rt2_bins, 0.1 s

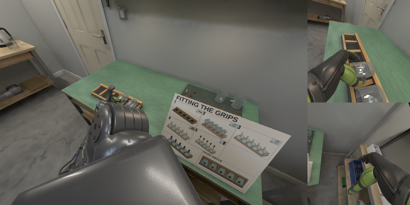R 505 -190 505, 0 0 -100, 100 0 0, 96, tips 15 -12 123, 21 106 124, 4 106 125, -13 107 122, -28 104 102. L 68 673 74, 68 38 -63, 56 -82 10, 52, tips 15 -12 125, 24 -78 125, 6 -81 126, -10 -43 56, -22 -42 51. Base. Head 66 46. Camera 53 74 615, 28 63 -72, 91 -41 0

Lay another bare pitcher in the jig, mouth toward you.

0 128 128 128 128 128 128 0 128 128 128 128 128 128 128 128 128 128 128 128 128 128 128 128 128 126 128 128 128 156 128 128 128 128 128 128 128 128 128 128 128 128 128 128 128 128 128 128 128 128
